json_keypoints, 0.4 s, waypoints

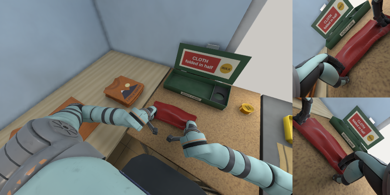R 374 -2 13, 6 1 -100, 100 8 6, 24, tips 12 22 104, 18 59 106, 3 59 106. L 363 182 13, 7 0 -100, -100 -7 -7, 21, tips 12 -23 104, 18 -56 106, 3 -57 105. Base. Camera 141 42 547, 48 36 -80, 51 -86 -8
{"right": {"points": [367.0, -2.8, 133.0, 352.3, -3.6, 11.9, 396.6, -0.2, 14.6], "thumb": [12.4, 21.9, 104.3], "index": [17.5, 59.4, 105.8], "middle": [3.3, 58.5, 105.9]}, "left": {"points": [355.5, 182.4, 132.8, 343.0, 180.8, 11.7, 383.8, 183.7, 14.4], "thumb": [12.4, -22.8, 104.1], "index": [17.6, -56.2, 105.8], "middle": [3.2, -56.5, 105.1]}, "base": [0.0, 0.0, 0.000]}

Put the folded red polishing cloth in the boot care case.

{"right": {"points": [370.2, -2.5, 130.5, 365.5, -3.2, 9.9, 390.9, -1.3, 11.6], "thumb": [12.4, 25.6, 104.3], "index": [17.5, 52.7, 105.4], "middle": [3.3, 52.7, 104.9]}, "left": {"points": [357.6, 182.4, 130.5, 354.8, 181.7, 10.0, 376.7, 183.3, 11.5], "thumb": [12.5, -26.6, 104.4], "index": [17.6, -51.2, 104.7], "middle": [3.2, -51.5, 105.1]}}
